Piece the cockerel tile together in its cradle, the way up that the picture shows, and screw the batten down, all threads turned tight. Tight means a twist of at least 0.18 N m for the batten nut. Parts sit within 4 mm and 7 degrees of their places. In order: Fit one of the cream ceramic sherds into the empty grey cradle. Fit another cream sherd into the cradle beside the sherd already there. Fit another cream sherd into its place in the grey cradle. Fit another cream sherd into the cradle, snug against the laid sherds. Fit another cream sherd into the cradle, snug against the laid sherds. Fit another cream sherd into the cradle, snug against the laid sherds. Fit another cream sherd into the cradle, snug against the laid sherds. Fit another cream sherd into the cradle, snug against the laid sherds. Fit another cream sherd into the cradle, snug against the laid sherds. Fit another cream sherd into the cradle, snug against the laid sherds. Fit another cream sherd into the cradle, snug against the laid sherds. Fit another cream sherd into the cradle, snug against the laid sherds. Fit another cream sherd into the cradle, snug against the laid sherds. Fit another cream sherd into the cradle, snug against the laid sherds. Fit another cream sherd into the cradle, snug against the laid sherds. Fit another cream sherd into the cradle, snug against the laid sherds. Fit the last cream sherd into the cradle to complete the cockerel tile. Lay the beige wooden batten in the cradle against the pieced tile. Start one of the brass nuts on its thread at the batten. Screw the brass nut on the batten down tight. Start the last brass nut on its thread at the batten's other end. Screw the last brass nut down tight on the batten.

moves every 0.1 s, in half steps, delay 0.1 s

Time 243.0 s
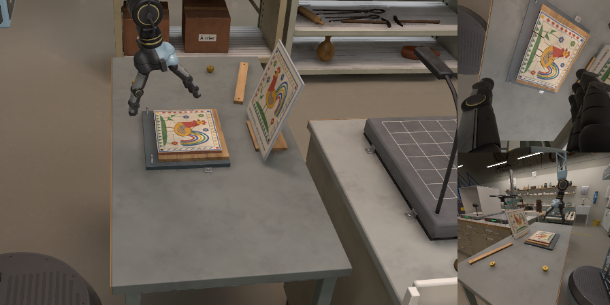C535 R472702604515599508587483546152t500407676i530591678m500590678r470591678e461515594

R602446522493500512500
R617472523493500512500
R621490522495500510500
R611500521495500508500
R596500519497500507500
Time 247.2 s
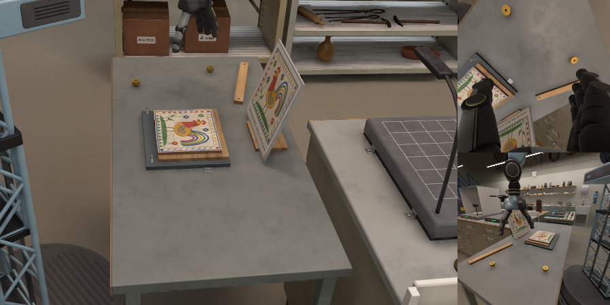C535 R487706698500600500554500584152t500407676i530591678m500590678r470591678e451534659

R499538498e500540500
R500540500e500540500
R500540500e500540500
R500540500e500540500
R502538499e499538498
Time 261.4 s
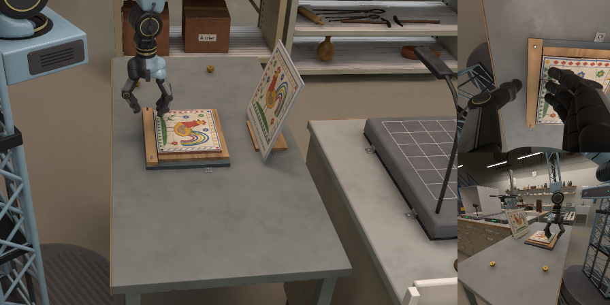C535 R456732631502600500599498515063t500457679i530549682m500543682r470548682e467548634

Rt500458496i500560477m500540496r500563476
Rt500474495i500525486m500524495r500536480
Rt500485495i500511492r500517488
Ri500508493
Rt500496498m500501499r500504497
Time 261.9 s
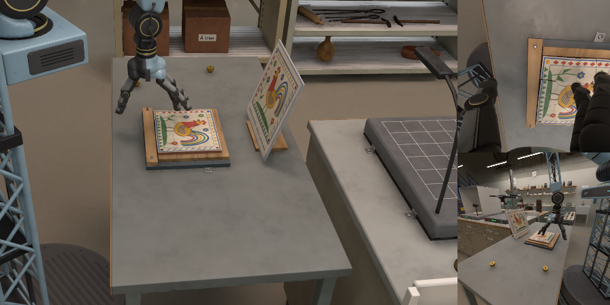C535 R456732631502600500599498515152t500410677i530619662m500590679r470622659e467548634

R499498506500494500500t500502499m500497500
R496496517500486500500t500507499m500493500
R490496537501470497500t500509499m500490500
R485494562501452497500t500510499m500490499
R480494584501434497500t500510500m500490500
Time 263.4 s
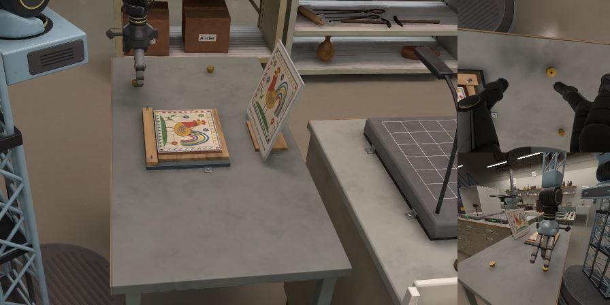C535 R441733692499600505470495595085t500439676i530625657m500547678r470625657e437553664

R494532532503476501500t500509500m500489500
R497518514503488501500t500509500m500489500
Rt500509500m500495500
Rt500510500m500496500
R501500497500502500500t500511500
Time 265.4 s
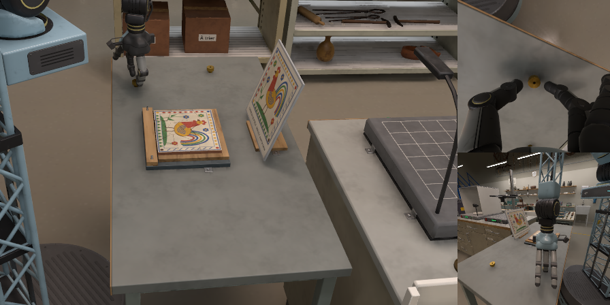C535 R438745700497600505454494589041t500466676i530625657m500531678r470625657e438564670

R500512500
hold
hold
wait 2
Rt500511500i500502499m500491500r500501498
hold
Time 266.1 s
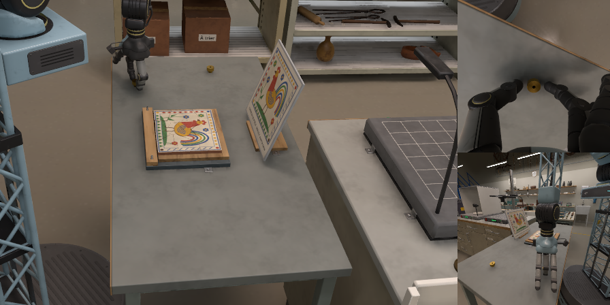C535 R438747700497600505454494589041t500467676i530625657m500531678r470625657e437565671

Rm500491500r500502498
hold
Rt500504500i500502498m500494500
Rt500506500i500502498m500492500
Rt500507500m500490499
Rt500509499m500488498
Rt500509498m500487496
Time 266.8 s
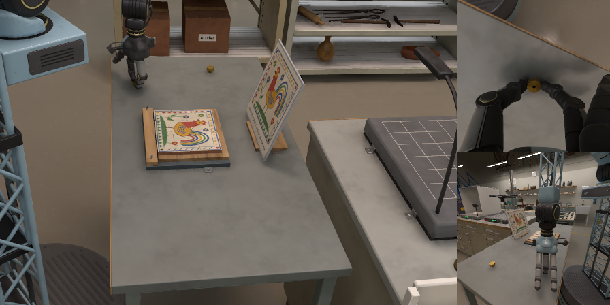C535 R438747700497600505454494589023t500476677i530625656m500523680r470627655e437565671

Rt500510496
hold
hold
R500496500
R500484500e502484499
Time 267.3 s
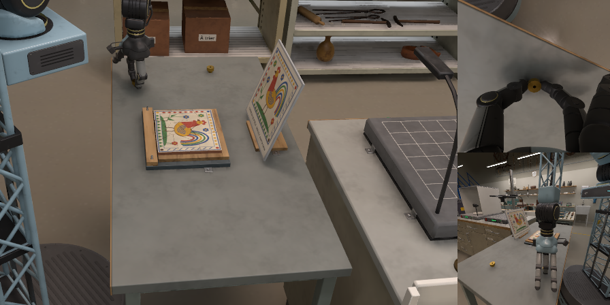C535 R438747700497600505454494589022t500478676i530625656m500523680r470627655e437565671

R500466500e502466499
R500452500e501454497
R499452498e501454497
R499456498e500456500
R500466500e500466504
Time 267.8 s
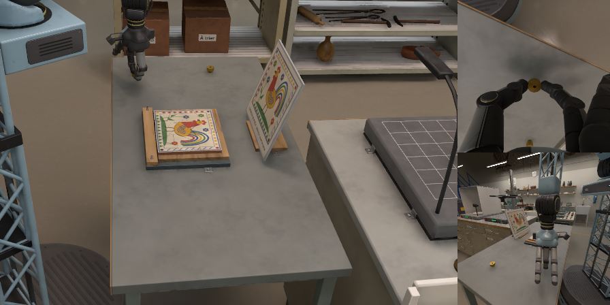C535 R438737700497600505454494588022t500478676i530625656m500523680r470627655e438554670

R500482500e500482507
R500496500e499496503
Re500502500
hold
hold
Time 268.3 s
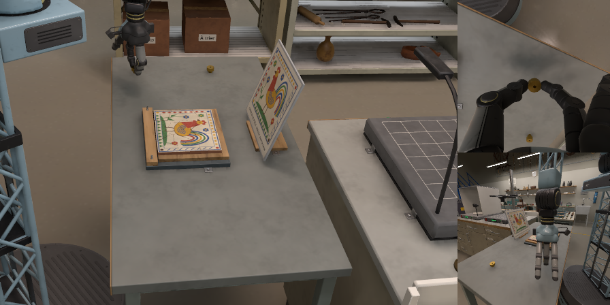C535 R438733700497600505454494589022t500478676i530625656m500523680r470627655e438551671

R507492493
R517482482
R536474463500502500500
R553474445
R571484429501504502500
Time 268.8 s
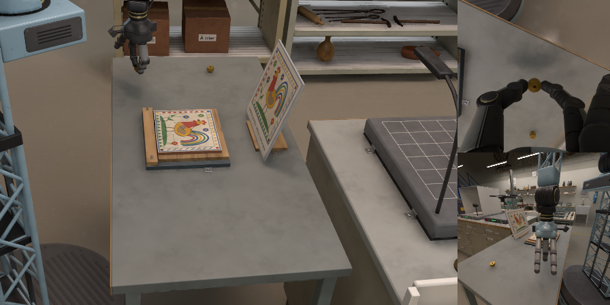C535 R444729695498600505454494589022t500478676i530625656m500523680r470627655e443546665

R581494415
R587498409498504501500
R584502413498504501500
R573514425500504500500
R560524438500504500500
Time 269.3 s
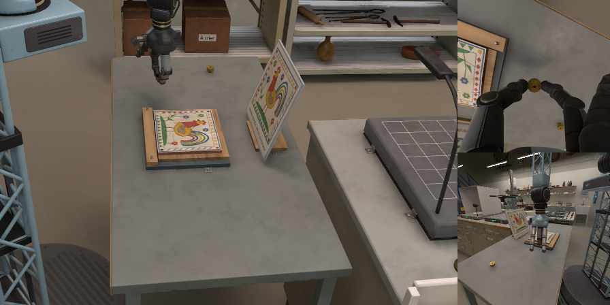C535 R465729672497600506458494590022t500478676i530625656m500523680r470627655e464546648

R539526461
R520522480
R506514491
hold
hold
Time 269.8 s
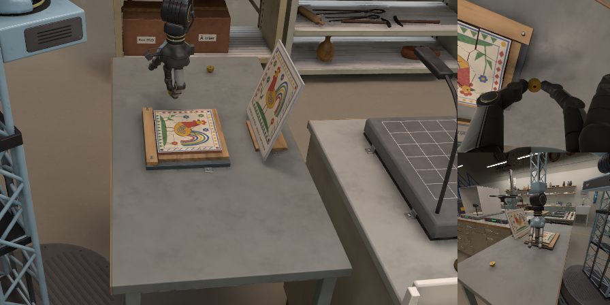C535 R473734664497600506459494591022t500478676i530625656m500523680r470627655e470550645

hold
B496500500
B483500500
B468500500
B458500499
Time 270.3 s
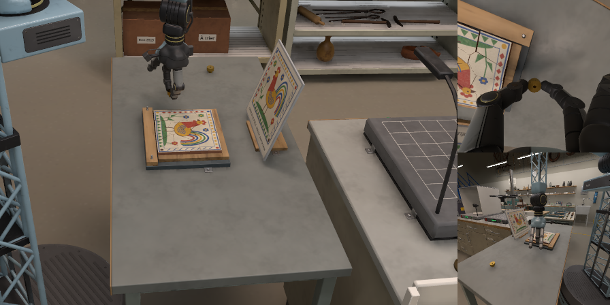C535 R469735662496600505458494591022t500478676i530625656m500523680r470627655e464550641

B457500499
B465500499
B481500499
hold
hold
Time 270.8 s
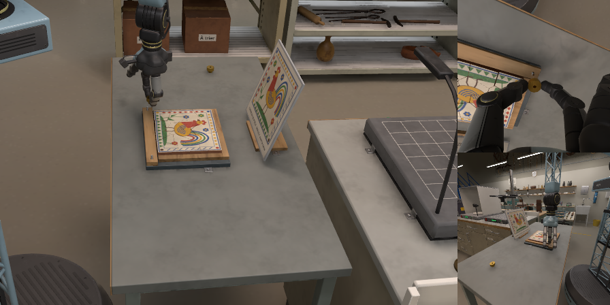C535 R456734650497600506459494591022t500478676i530625656m500523680r470627655e453550632

hold
hold
hold
hold
hold
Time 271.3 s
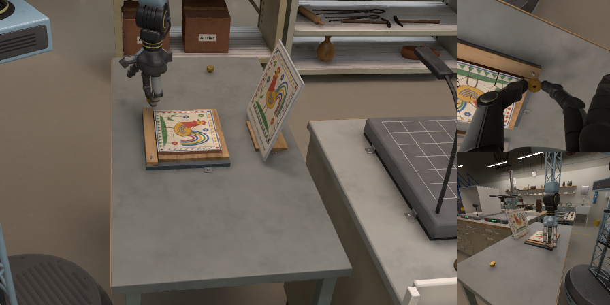C535 R456734650497600506459494591022t500478676i530625656m500523680r470627655e453550632

hold
hold
hold
hold
R493498497
R488500493
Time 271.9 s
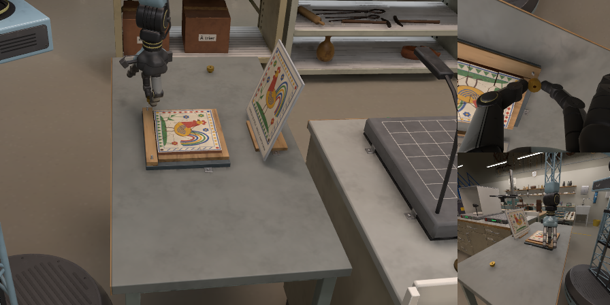C535 R456734650497600506459494591022t500478676i530625656m500523680r470627655e453550632

R487500491
R488500493
R493500497
R497504499
R500506500
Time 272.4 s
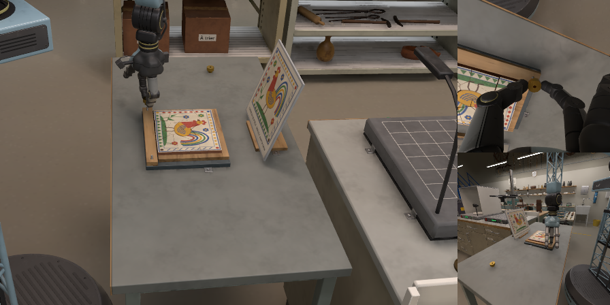C535 R453734649497600506459494591022t500478676i530625656m500523680r470627655e452550634

R502508499
R502508499
R499508498
hold
R500502500
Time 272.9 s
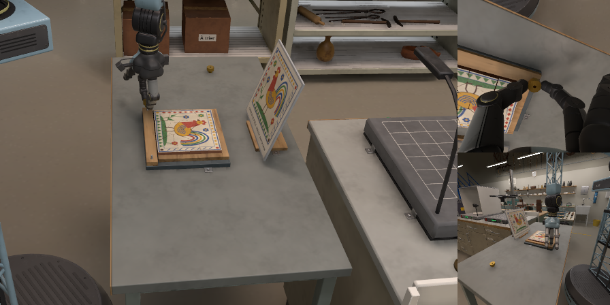C535 R453737649497600505459494591022t500478676i530625656m500523680r470627655e452552635

hold
hold
hold
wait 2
R500506500500526500500
R497510499499554498500
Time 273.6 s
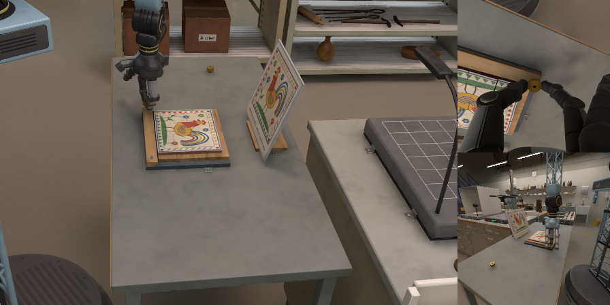C535 R453737649497600506466494594022t500478676i530625656m500523680r470627655e452553635

R497508499497578499500
R498502501496596500500
R498498501494606502500
R496498500494608502500
R496500500494606502500
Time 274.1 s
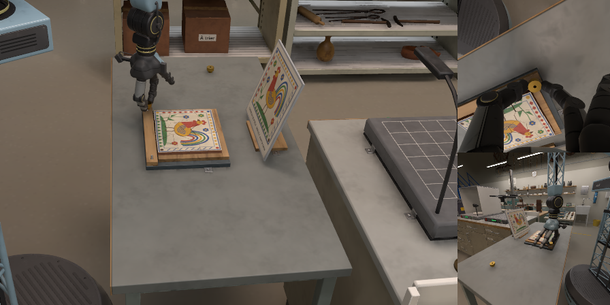C535 R453738649501600502553498585022t500478676i530625656m500524680r470627655e447554641

R498500501497604502500
R498500501499604503500
R497500499499606503500
R497498502498606501500
R497498502500598500500
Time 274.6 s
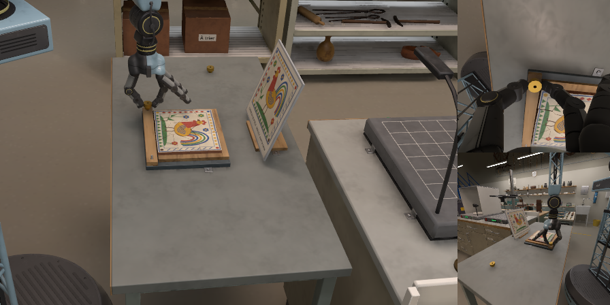C535 R453738649500600500600500500023t500478676i530625656m500524680r470627655e446554642

R497500502500560500500
hold
hold
R498492501t500499500m500497499
R497486499500486500500i500501500m500499500
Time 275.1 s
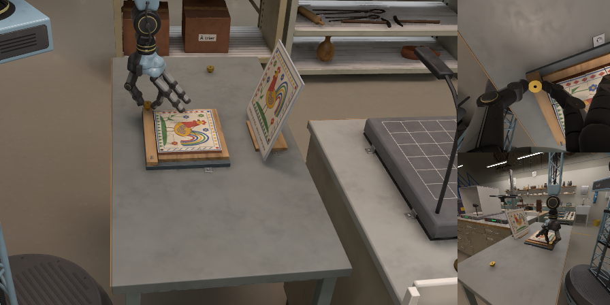C535 R453738650500600500596500473023t500478676i530625656m500525680r470627655e445553642

R498486501500448500500m500499500
R500492500500408500500m500500499
R503496498500390500500t500499500i500502498m500501500
R503498498500388500500m500502500
R503500501500390500500t500497500m500502500
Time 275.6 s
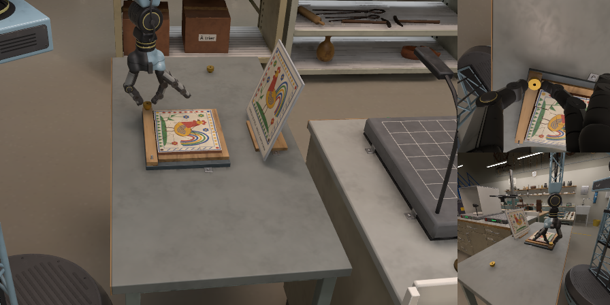C535 R453736650500600500587500550026t500476676i530622659m500526680r470627655e444551641

R501500502500390500500t500494500m500503499r500499501
R502500499500390500500t500494499m500503498
R502500499500390500500m500502499r500498501
R500500500500392500500r500499501
R501500502500392500500t500499500m500500499
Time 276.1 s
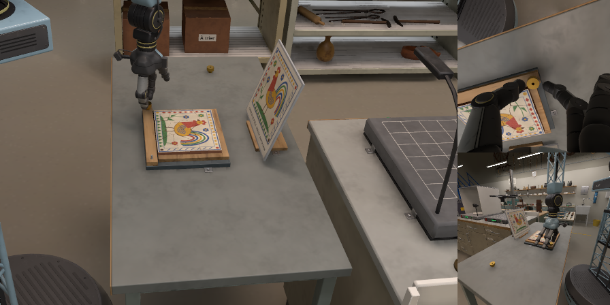C535 R453736650500600500499500600035t500470676i530622659m500529679r470625656e445551641

R503500501500390500500
R502500499500390500500
R500500500500390500500
R501500502500390500500
R501500502500390500500
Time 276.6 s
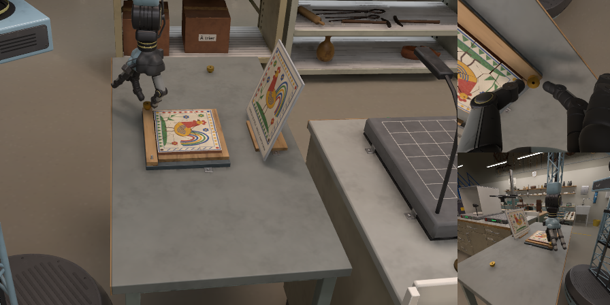C535 R453736650500600500412500547035t500470676i530623659m500528678r470625656e447552639

R502500499500392500500
R502504499500392500500
R503506501500398500500
R501504502500438500500
R502500499500480500500
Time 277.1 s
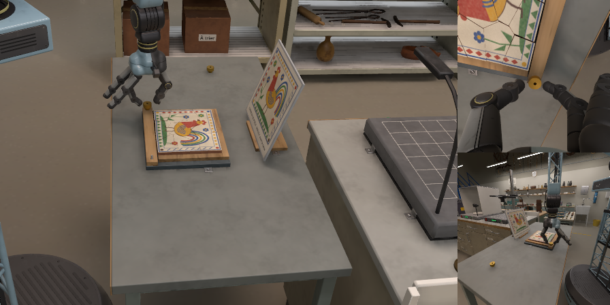C535 R454737650500600499408500460035t500470676i530623659m500528678r470625656e451553636

hold
hold
Rt500507500i500505495m500492500r500501499
hold
Ri500505495
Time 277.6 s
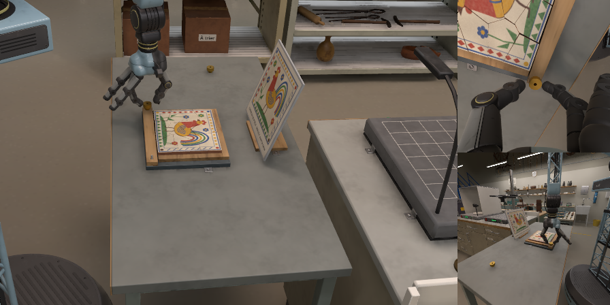C535 R454737650500600500409499459027t500474676i530623658m500525678r470626656e451553636

R501500502i500505495m500492500
Rm500491499
Rm500490499
Rm500488498
Rm500487496
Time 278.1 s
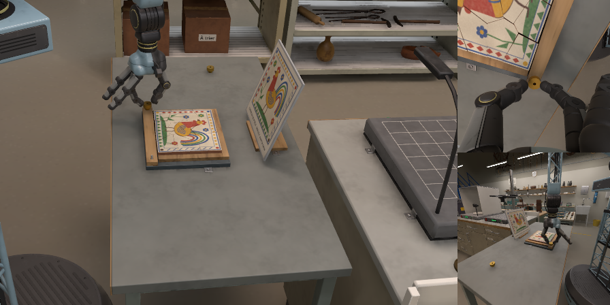C535 R453737650499600499409499459022t500477676i530625657m500522679r470626656e451553636

Rm500486495
Rm500488495
hold
R506502501502500499500m500490496
Rt500501501m500490496
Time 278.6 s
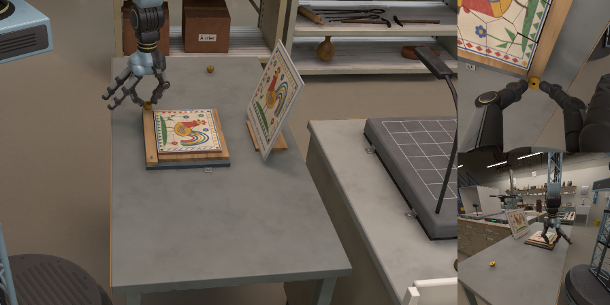C535 R453737650499600500409499459021t500477676i530625657m500521678r470626656e451553636

R505500504t500502501
hold
hold
R504502502500548500500t500502499m500489496
R504502502500596500500m500488496
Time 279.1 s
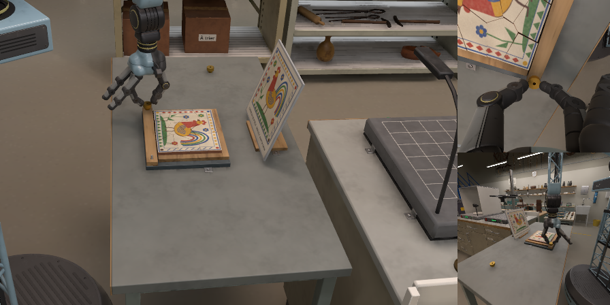C535 R453737650499600500404499472020t500478677i530625657m500521678r470626656e450552637

R506502501499614498500t500501497
R504500500499616498500
R503502501500616500500
R503502498500616500500t500499502m500505503
R504504495498616501500t500498503m500510504
